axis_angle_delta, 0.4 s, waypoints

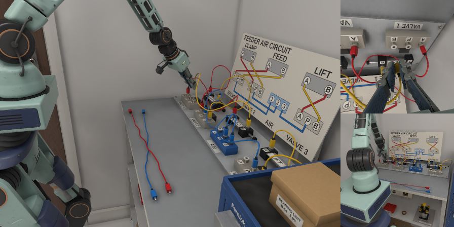R 648 254 130, 57 22 -79, -36 93 0, 12. Base. Camera 272 -794 504, 23 87 -43, 97 -25 2

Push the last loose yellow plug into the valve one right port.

position: 0.0 -0.1 -0.3; rotation: 0.28 0.69 -0.66 0.3; gripper: 0.0
base: 0.0 0.0 0.0
